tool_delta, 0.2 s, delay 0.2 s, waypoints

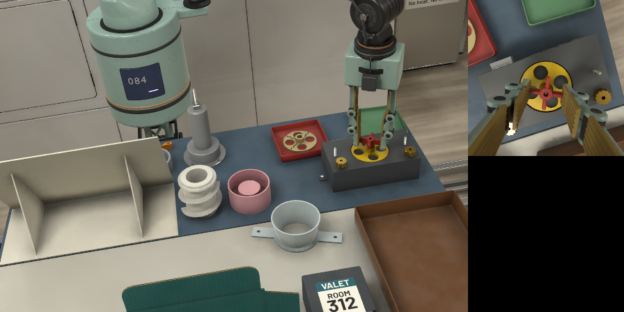R 237 928 1182, 0 100 0, 94 0 -35, 50. Camera 1037, -6 63 78, 99 10 0

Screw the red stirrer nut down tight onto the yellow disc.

R500500502499500577491
